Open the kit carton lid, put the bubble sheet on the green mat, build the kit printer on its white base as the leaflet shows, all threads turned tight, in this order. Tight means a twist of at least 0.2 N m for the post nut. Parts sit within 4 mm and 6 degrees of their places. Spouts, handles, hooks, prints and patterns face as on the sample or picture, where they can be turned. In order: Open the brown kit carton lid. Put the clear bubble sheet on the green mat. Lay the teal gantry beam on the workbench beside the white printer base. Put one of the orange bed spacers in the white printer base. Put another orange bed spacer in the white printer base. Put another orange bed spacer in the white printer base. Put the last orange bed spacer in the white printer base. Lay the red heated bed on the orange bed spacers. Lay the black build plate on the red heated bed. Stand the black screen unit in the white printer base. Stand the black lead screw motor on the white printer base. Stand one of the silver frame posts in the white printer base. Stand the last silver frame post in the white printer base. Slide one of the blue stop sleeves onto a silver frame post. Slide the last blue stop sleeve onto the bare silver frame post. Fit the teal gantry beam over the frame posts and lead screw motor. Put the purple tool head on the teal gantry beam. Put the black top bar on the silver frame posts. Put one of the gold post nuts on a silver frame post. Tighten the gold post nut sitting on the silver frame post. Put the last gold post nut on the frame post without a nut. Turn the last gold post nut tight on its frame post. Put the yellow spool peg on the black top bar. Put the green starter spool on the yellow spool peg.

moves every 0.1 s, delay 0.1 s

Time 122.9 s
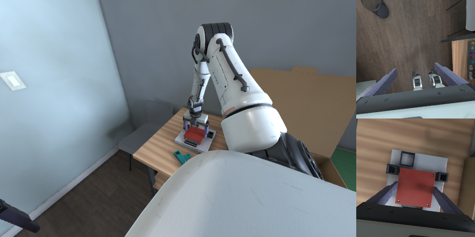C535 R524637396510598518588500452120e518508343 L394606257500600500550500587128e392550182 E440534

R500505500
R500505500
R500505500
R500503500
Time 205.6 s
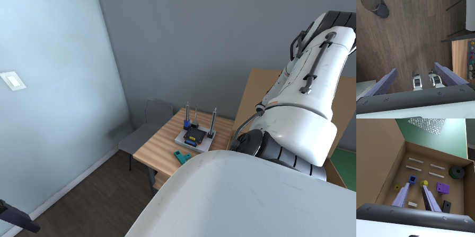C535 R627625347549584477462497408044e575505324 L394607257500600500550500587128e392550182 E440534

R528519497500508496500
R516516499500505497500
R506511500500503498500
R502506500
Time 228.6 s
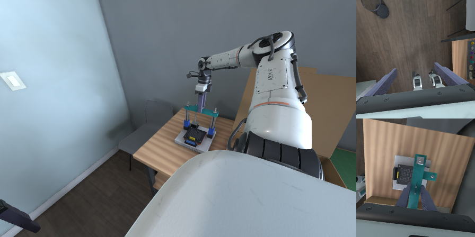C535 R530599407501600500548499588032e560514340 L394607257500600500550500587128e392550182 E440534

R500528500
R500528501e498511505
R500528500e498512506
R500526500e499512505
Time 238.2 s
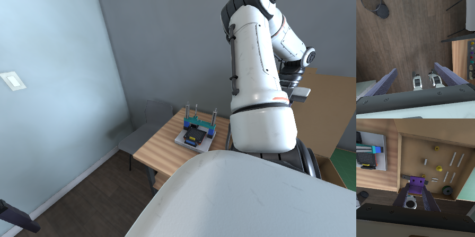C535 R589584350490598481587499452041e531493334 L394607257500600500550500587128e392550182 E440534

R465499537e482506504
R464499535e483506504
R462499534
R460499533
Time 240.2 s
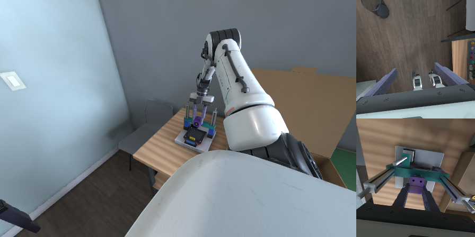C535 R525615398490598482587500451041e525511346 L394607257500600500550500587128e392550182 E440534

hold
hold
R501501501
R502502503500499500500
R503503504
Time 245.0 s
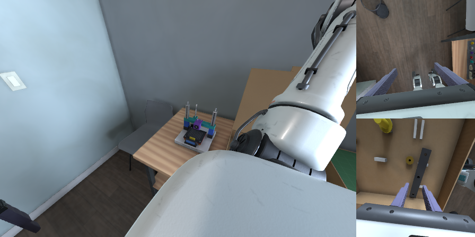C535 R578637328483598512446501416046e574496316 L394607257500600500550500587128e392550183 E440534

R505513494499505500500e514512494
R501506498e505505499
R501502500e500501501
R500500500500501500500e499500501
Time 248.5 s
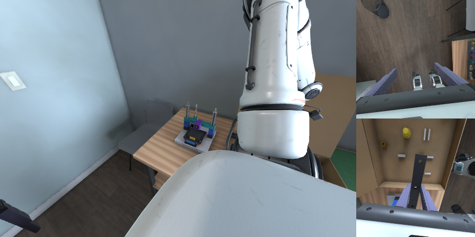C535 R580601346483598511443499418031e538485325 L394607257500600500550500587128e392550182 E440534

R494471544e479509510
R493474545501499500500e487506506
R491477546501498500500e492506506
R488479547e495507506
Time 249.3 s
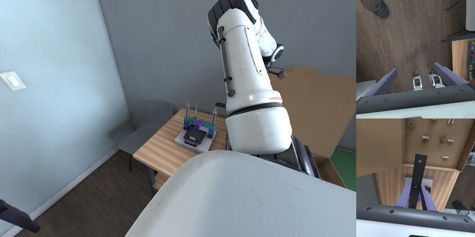C535 R570581387482598510448499415031e525494335 L394607257500600500550500587128e392550182 E440534

R471492543501498501500e497514510
R466495540e498511508
R462498536501499500500
R458501529501499500500
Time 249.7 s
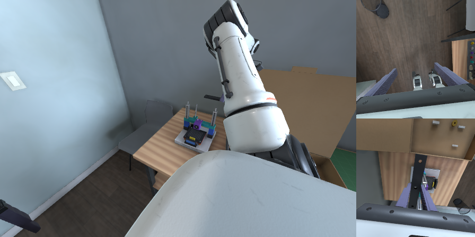C535 R554578407482598510450499413031e522501340 L394607257500600500550500587128e392550182 E440534

R454505522501498500500
R457510512
R464513504e485498496
R478512501e495496496
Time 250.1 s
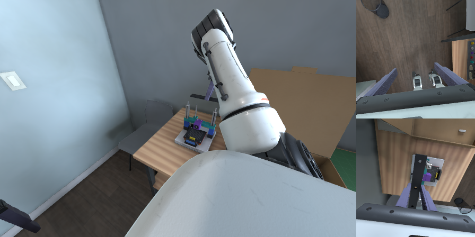C535 R536582413482598510452500413031e515503340 L394607257500600500550500587128e392550182 E440534

R490509499500499501500e501497498
R497505499
hold
hold
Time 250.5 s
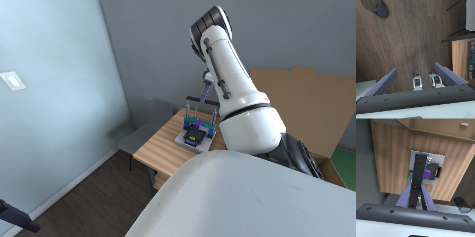C535 R533585413481598510452500412031e515502340 L394606257500600500550500587128e392550182 E440534

hold
R499500497
R497501493e501490494
R495501489e511480488
R494500487e521476485
R494500489e521481486
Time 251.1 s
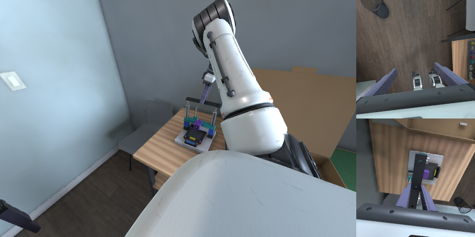C535 R531585410482598510452500412031e520495335 L394607257500600500550500587128e392550182 E440534

R495500492e515488491
hold
hold
hold
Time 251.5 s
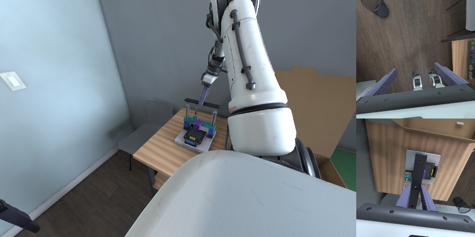C535 R530585407482598510452500412031e523492333 L394606257500600500550500587128e392550182 E440534

hold
R500500499e505498499
R500502499e508498499
R500504500
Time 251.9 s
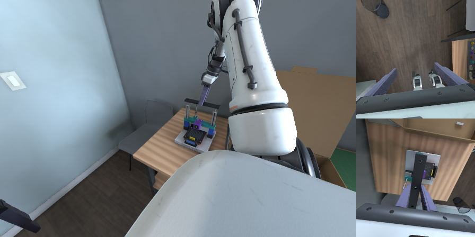C535 R530586407482598510452500412031e524492333 L394607257500600500550500587128e392550182 E440534

R500505500
R500506500e505500501
R500506500e507500500
R500505500
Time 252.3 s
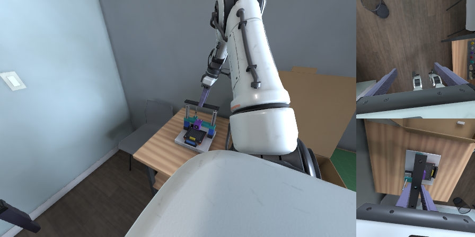C535 R530588407482598510452500412031e527492333 L394607257500600500550500587128e392550182 E440534

R500505500
R500505500e506501501
R500505500e508501501
R500505501e506501501
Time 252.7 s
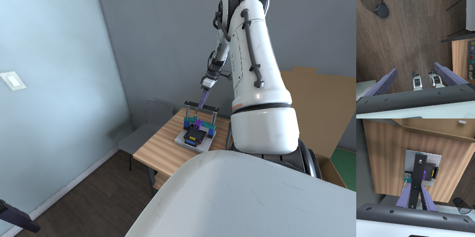C535 R529591407481598510452500412031e529493333 L394607257500600500550500587128e392550182 E440534

R500506501e505501501
R499505501
hold
R500502499500500500500
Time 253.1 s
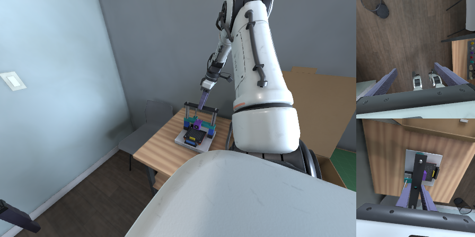C535 R529592407481598510452500412031e531493334 L394607257500600500550500587128e392550183 E440534

hold
hold
R500501500
R500500500500500500510e505500499
R500500500500500500509
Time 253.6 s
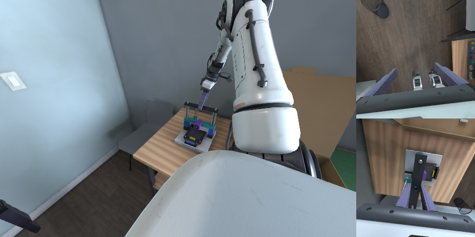C535 R529592407482598510452500412031e531493334 L394607257500600500550500587128e392550182 E440534

hold
hold
hold
hold
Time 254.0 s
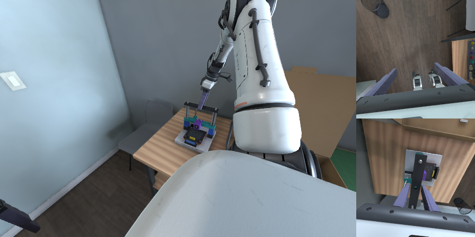C535 R529592407481598510452500412040e532493333 L394606257500600500550500587128e392550182 E440534

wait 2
R500496500
R500492500e506496497
R502482499500499500500e513493493
R506474497500498500497e518491489
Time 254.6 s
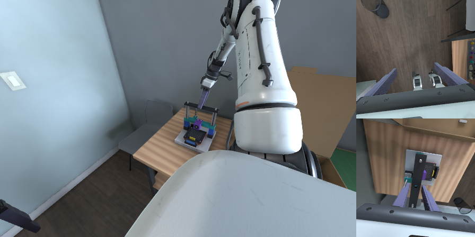C535 R529589407482598510452500412040e533492333 L394607257500600500550500587128e392550182 E440534

R519476493500497499500e527491486
R534485487500495498500e529493486
R544497482500493497500e526495486
R548504480500492497500e525497487
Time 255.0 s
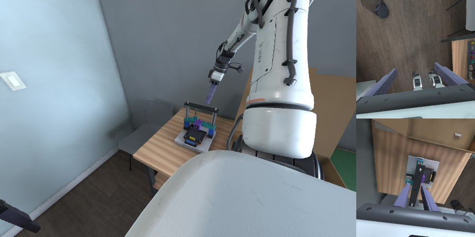C535 R543581401483598509459502409037e546488325 L394606257500600500550500587128e392550182 E440534

R549508480500491497500e524499490
R550513480500491497500
R549516481500491497500
R548517481500491496500
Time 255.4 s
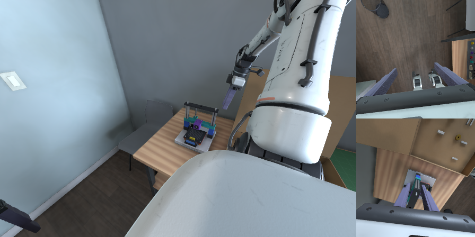C535 R562585394485599508471503404037e555488322 L394607257500600500550500587128e392550182 E440534

R548519481500491496500
R547520481499491496500
R546522482499490496500
R546524482500490496500
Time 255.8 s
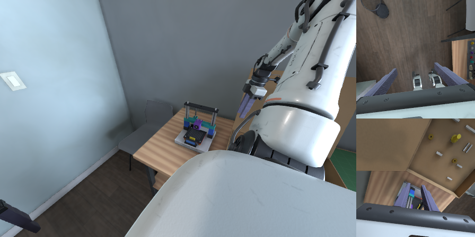C535 R586595384490599505487504401037e568493319 L394607257500600500550500587128e392550182 E440534

R545525482500490497500
R544526483499490497500
R543529483499491496500
R541531484499491496500
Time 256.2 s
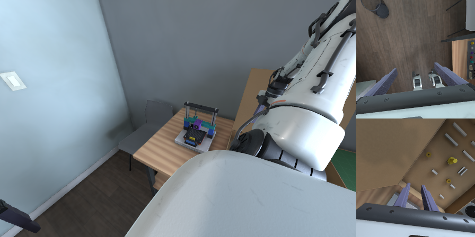C535 R605607376493600503503504400037e577501318 L394607257500600500550500587128e392550182 E440534

R540532484499491497500
R538535485499491497500
R535539486500491497500
R532542488500492497500
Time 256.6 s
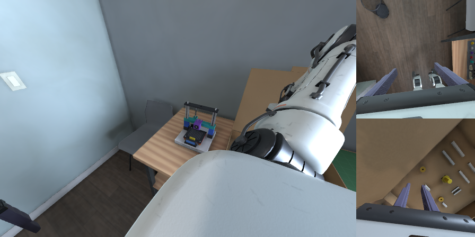C535 R622623369496600502517502401037e586514319 L394607257500600500550500587128e392550182 E440534

R525543490499493497500
R519543493499493497500
R511533497499495498500
R504521500500498498500
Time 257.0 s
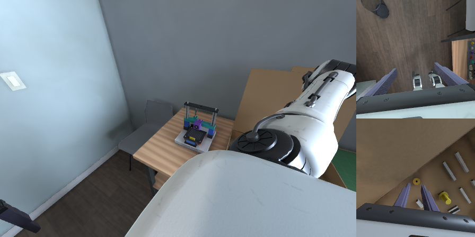C535 R630640366498600500527500404037e589527321 L394607257500600500550500587128e392550182 E440534

R501510500
R500503499500500499500
hold
hold
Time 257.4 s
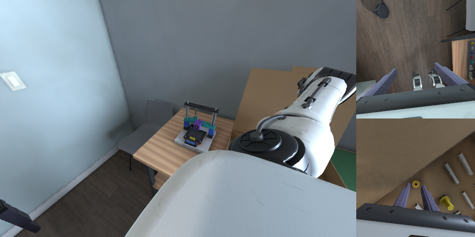C535 R631644366500600500528500404037e590531322 L394607257500600500550500587128e392550182 E440534

R500506500
R500512500
R500514501e502512500
R500513500e504512498
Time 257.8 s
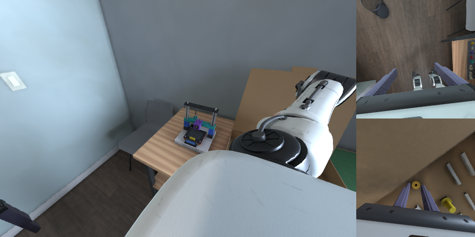C535 R631647366500600500528500404037e590533323 L394607257500600500550500587128e392550182 E440534

R500508499e503506496
hold
hold
R500500500500500500481
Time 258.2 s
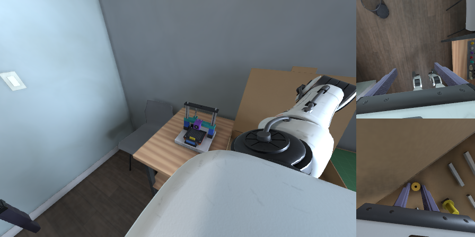C535 R631650366500600500528500404037e591536322 L394607257500600500550500587128e392550183 E440534

hold
hold
hold
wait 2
R500496501
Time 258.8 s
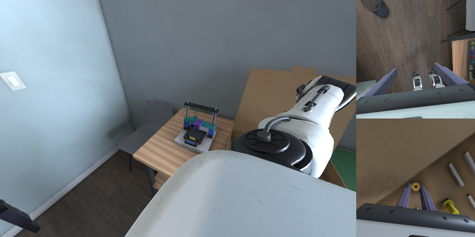C535 R631650366500600500528500404029e591536322 L394607257500600500550500587128e392550182 E440534

R500491501
R500478499500498500500
R498465500500497500500
R495455502500496500500
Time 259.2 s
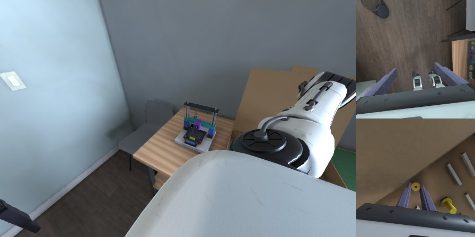C535 R631643366501600500529500404029e590528320 L394607257500600500550500587128e392550182 E440534

R491450504500494501500
R485450505500494501500
R481452507500494501500
R477454510500493501500
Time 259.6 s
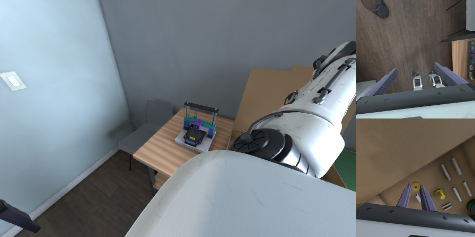C535 R627624367501600500536500407029e587515318 L394607257500600500550500587128e392550183 E440534

R473456511500493501500
R469460512500493501500
R465463514500493501500
R462467516500493500500
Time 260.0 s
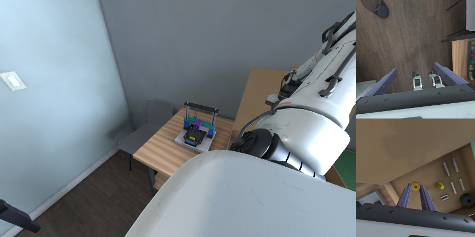C535 R613602373500600501547500412029e578499315 L394607257500600500550500587128e392550183 E440534

R461470516500492500500
R459473517500492501500e486487500
R457476518500493501500
R456478518500492501500
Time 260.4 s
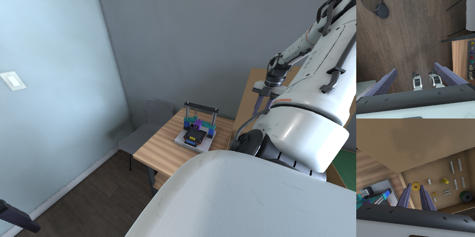C535 R598590379501600500556500417029e572493315 L394607257500600500550500587128e392550183 E440534

R454481519500492501500
R454483519500492501500
R454485519500493501500
R453487520500493501500
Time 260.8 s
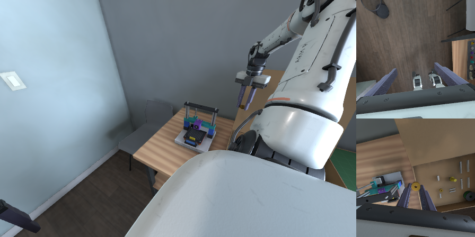C535 R578582388501600500566500425029e564490318 L394607257500600500550500587128e392550182 E440534

R452490520500492500500
R452492520500492500500
R451493520500493501500
R451495520501493501500
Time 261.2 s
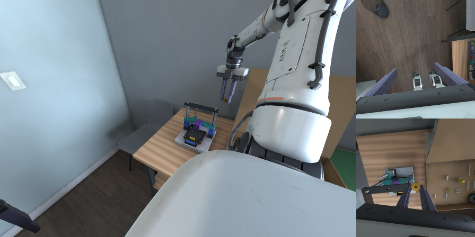C535 R556577397501600500574499433029e555490324 L394607257500600500550500587128e392550182 E440534

R452497520501493501500
R452499520500493501500
R451502520500493501500
R451506520501493501500
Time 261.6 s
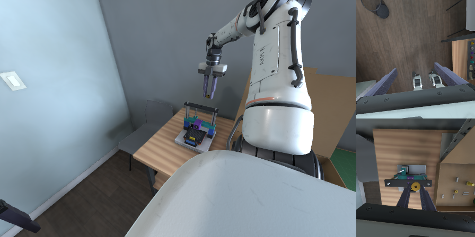C535 R535575406501600500581499442029e544494333 L394607257500600500550500587128e392550183 E440534

R453509519501494501500
R461514517501495500500
R470518513501496500500
R482516508500497501500
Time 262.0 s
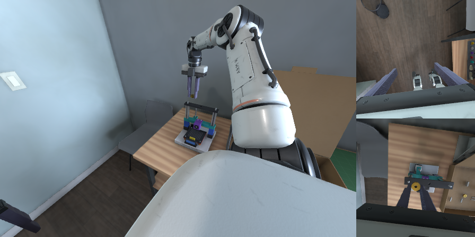C535 R515579414501600500586499450029e531503341 L394607257500600500550500587128e392550182 E440534

R493510503
R499505501
hold
hold
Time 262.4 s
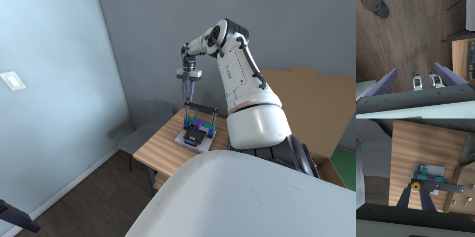C535 R510584416500600500588500452029e528507344 L394607257500600500550500587128e392550182 E440534

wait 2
R500501500
R499504500
R499505500
R500505500
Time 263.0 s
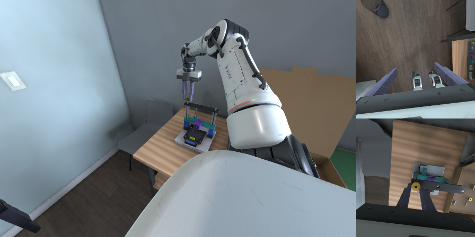C535 R510585416500600500588500452029e528507344 L394607257500600500550500587128e392550182 E440534

R500505500
R500506500
R500506500
R500505500
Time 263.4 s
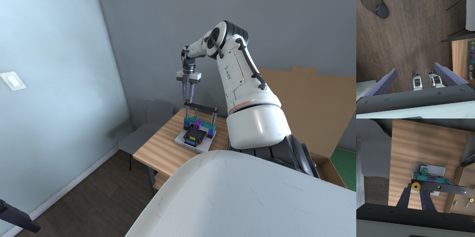C535 R510588416500600500588500452029e528508344 L394607257500600500550500587128e392550182 E440534

R500506500
hold
R500501501
hold
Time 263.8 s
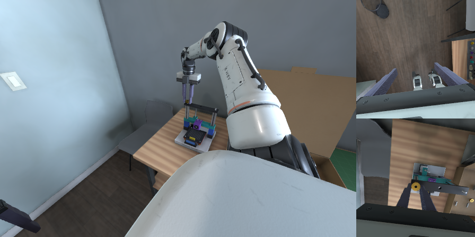C535 R509588416500600500588500452029e527508345 L394607257500600500550500587128e392550183 E440534

hold
hold
hold
hold
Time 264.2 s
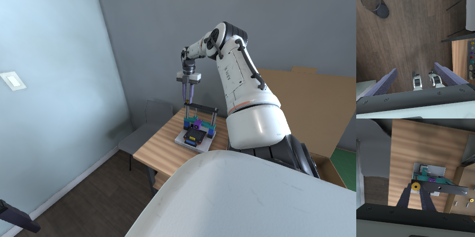C535 R509588416500600500588500452029e527508345 L394607257500600500550500587128e392550183 E440534

R500501501501520500500
R499501501501540500500
R499501502500547500500
R499501502500548500500
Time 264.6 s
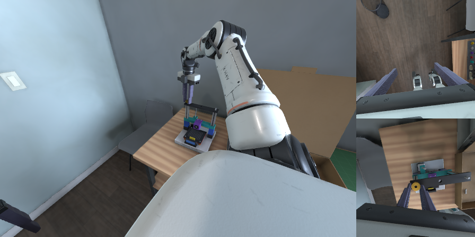C535 R509588416500600500563500422029e526507344 L394607257500600500550500587128e392550183 E440534

R500501502500548500500
R500501502500548500500
R500501502500547500500
R500501502500547500500
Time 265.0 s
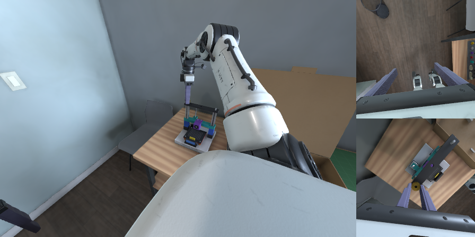C535 R509588417500600501485501401029e521508344 L394607257500600500550500587128e392550183 E440534

R501501502500548500500e496503501
R501501501500545500510
R501501501500527500509
R501501501499509500500
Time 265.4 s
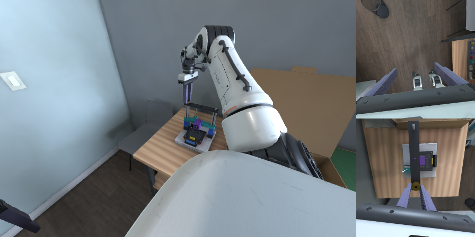C535 R509588418500600501432501427035e519509344 L394606257500600500550500587128e392550183 E440534

hold
hold
R500499500
hold
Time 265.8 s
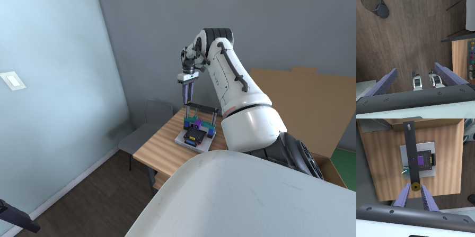C535 R510588418500600500431500428038e519510345 L394606257500600500550500587128e392550182 E440534

hold
hold
R500500500500478500500
R501500499500455500500
R502500499500448500500
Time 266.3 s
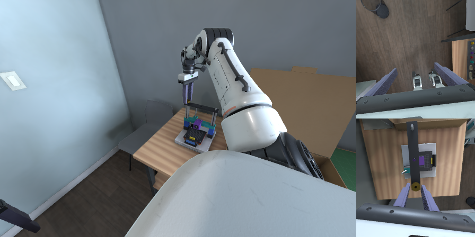C535 R510588418500600500442500419038e520510345 L394606257500600500550500587128e392550182 E440534

R502500499500448500500
R501500498500447500500
R501500498500447500500
R501500499500448500500
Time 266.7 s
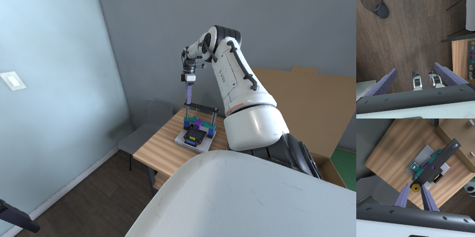C535 R510588417500600500528500404038e526509345 L394606257500600500550500587128e392550182 E440534

R501500500500448500500
R500500500500448500500
R500500500500448500500
R500500500500447500500
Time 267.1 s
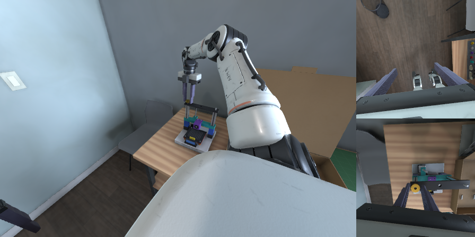C535 R511588417500600500583500445038e529510345 L394606257500600500550500587128e392550182 E440534

R500500500500447500500
R500500500500448500500
R500500500500448500500
R500500500500448500500
